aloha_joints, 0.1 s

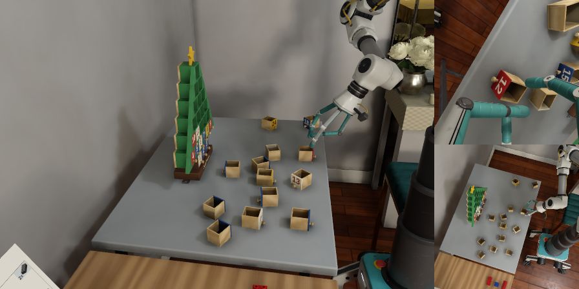R joints 41 52 -116 131 -10 -79 109, 338 -153 64, 50 -1 -86, 86 -3 50, 58, tips 0 30 179, 34 19 200, -33 19 200. Torso joints 522. Camera 515 976 653, 12 -88 -47, -99 -12 -5
[0.717, 0.913, -2.025, 2.281, -0.173, -1.386, 1.906, 0.33, 0.000, 0.030, 0.179, 0.034, 0.019, 0.200, -0.033, 0.019, 0.200, 0.522]

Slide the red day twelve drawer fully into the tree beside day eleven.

[0.684, 0.886, -2.025, 2.192, -0.200, -1.338, 1.922, 0.33, 0.000, 0.029, 0.180, 0.034, 0.018, 0.200, -0.033, 0.019, 0.200, 0.522]
